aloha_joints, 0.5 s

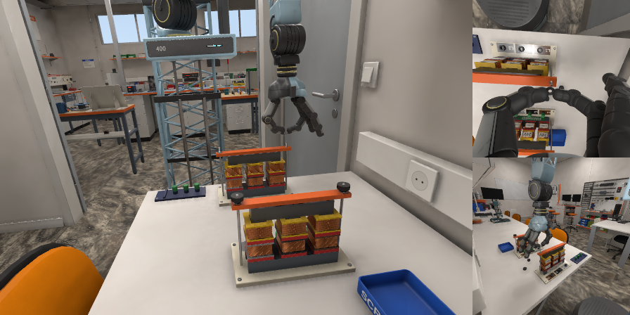R joints -49 51 -8 120 34 11 -81, 452 358 220, 0 0 -100, -3 100 0, 6, tips 0 -17 158, 30 102 173, 0 12 160, -30 102 173. Torso joints 760. Camera 1231 133 430, -94 7 -34, 9 99 -6
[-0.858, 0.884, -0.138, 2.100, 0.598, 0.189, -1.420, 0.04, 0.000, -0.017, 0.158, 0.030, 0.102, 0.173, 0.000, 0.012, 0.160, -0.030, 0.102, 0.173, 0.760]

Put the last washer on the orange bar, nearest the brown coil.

[-0.860, 0.888, -0.140, 2.094, 0.604, 0.188, -1.425, 0.02, 0.000, -0.016, 0.157, 0.030, 0.108, 0.169, 0.000, 0.009, 0.159, -0.030, 0.109, 0.169, 0.760]
